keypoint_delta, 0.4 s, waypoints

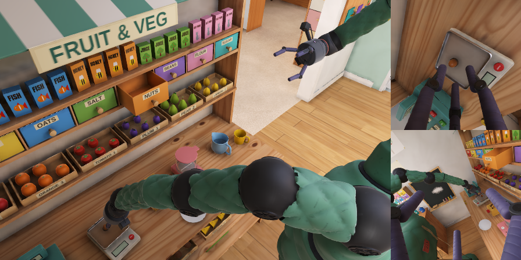R 307 493 854, -84 7 -54, -54 -10 83, 102. L -315 983 553, -37 90 23, 92 31 25, 38. Camera 1114, 0 68 73, 100 0 0

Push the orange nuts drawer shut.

R500500500500500500500500500 L584387528493478549493479547
